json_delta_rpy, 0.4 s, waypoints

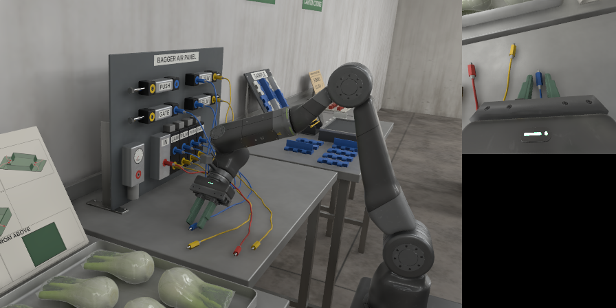R 574 172 18, 10 70 -71, 99 -14 0, 25. Base. Camera 52 1123 538, 40 -87 -29, -90 -43 6

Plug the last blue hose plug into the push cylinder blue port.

{"arm": {"position": {"x": -0.2, "y": 0.3, "z": -0.7}, "rotation": {"roll": -0.1, "pitch": 0.0, "yaw": 0.0}, "grip": 0.00}}
